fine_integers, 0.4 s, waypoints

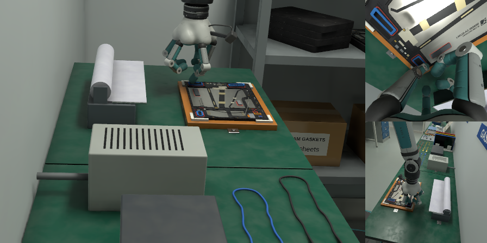R 545 83 41, 0 0 -100, 99 15 0, 21, tips 0 -1 147, 26 -8 108, 16 22 108, -15 22 108, -26 -8 108. Base. Camera 503 1506 488, 4 -93 -37, -100 -6 6
54484,8273,4104,-20473,-23802,31,2109,0,-144,14746,2574,-830,10798,1587,2213,10822,-1546,2211,10823,-2562,-802,10824,0,0,0

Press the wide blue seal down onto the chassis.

52579,7963,3851,-20479,-23789,36,2045,0,-73,14651,2586,-831,10790,1589,2225,10814,-1548,2223,10815,-2572,-811,10816,0,-1,0
